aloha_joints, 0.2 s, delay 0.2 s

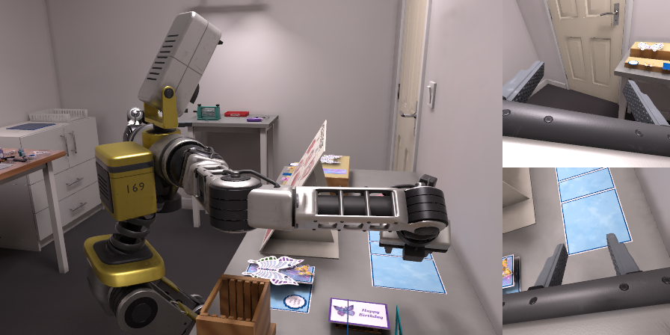R joints 72 110 -76 71 -37 83 -84, 301 -597 108, 54 50 -68, 68 -73 0, 55. L joints -5 43 71 107 -82 79 -54, 349 537 220, 96 -26 -7, -27 -90 -34, 110. Torso joints 284. Base. Camera -340 -1056 488, 51 81 -28, 84 -54 -2
[-0.086, 0.755, 1.245, 1.860, -1.427, 1.384, -0.935, 1.00, 1.263, 1.917, -1.318, 1.245, -0.638, 1.447, -1.462, 0.50, 0.284, 0.000, 0.000, 0.000]

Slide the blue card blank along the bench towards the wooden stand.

[-0.086, 0.755, 1.246, 1.860, -1.427, 1.384, -0.936, 1.00, 1.211, 1.822, -1.461, 1.230, -0.647, 1.292, -1.565, 0.46, 0.284, 0.000, 0.000, 0.000]
